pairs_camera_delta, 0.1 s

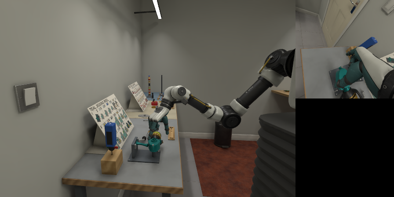R 53 178 833, 0 99 14, -80 8 -60, 71, tips 15 -12 123, 15 105 124, 6 44 75, -10 40 66, -22 39 59. Base. Camera 1300, -2 -98 -21

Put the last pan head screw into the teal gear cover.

position x=+9 y=+2 z=+6 rotation rx=+3.2 ry=-5.4 rz=+3.2 grip=-22 thumb thumb_x=+0 thumb_y=+18 thumb_z=+2 index index_x=-1 index_y=-11 index_z=+2 middle middle_x=+1 middle_y=+0 middle_z=+0 ring ring_x=+0 ring_y=+0 ring_z=+0 little little_x=+0 little_y=+0 little_z=+0 | base forward=+0 left=+0 turn_left=+0.0
